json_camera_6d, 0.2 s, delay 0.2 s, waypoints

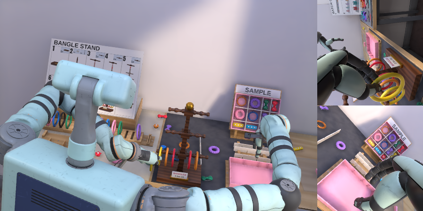R 353 163 1427, -9 84 53, 14 -52 84, 38, tips 12 14 104, 18 65 106, 3 65 105. L -23 197 1423, 13 20 97, -98 -13 15, 4, tips 12 -30 104, 18 -47 105, 3 -47 105. Base. Camera 1801, 9 -84 -53
{"right": {"position": [0.353, 0.163, 1.427], "rotation": [-0.986, -0.150, 0.076, 0.144, -0.520, 0.842], "gripper": 0.038, "thumb": [0.012, 0.014, 0.104], "index": [0.018, 0.065, 0.106], "middle": [0.003, 0.065, 0.105]}, "left": {"position": [-0.023, 0.197, 1.423], "rotation": [-0.159, 0.971, -0.178, -0.979, -0.132, 0.154], "gripper": 0.004, "thumb": [0.012, -0.030, 0.104], "index": [0.018, -0.047, 0.105], "middle": [0.003, -0.047, 0.105]}, "base": [0.000, 0.000, 0.000]}

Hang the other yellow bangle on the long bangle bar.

{"right": {"position": [0.353, 0.163, 1.427], "rotation": [-0.986, -0.150, 0.075, 0.144, -0.520, 0.842], "gripper": 0.038, "thumb": [0.012, 0.013, 0.105], "index": [0.017, 0.066, 0.106], "middle": [0.003, 0.065, 0.105]}, "left": {"position": [0.072, 0.217, 1.411], "rotation": [-0.171, 0.962, -0.213, -0.979, -0.141, 0.149], "gripper": 0.000, "thumb": [0.011, -0.036, 0.103], "index": [0.018, -0.043, 0.103], "middle": [0.003, -0.045, 0.104]}, "base": [0.000, 0.000, 0.000]}
